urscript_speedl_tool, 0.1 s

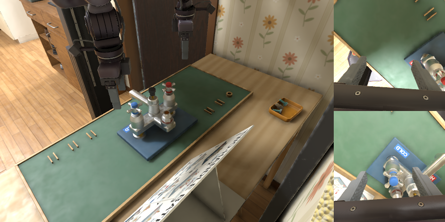R -152 375 501, 0 100 0, -1 0 100, 80. L 53 367 761, 0 100 0, -1 0 -100, 80. Base. Camera 580, -2 66 75, 100 4 0

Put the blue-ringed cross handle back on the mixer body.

speedl(in_tool([0.142, -0.027, -0.011, 0.00, 0.00, 0.00]), a=5) # right
rq_move(69) # right
speedl(in_tool([-0.005, 0.005, -0.002, 0.00, 0.00, 0.00]), a=5) # left
rq_move(70) # left
set_base([0.000, 0.000, 0.00])
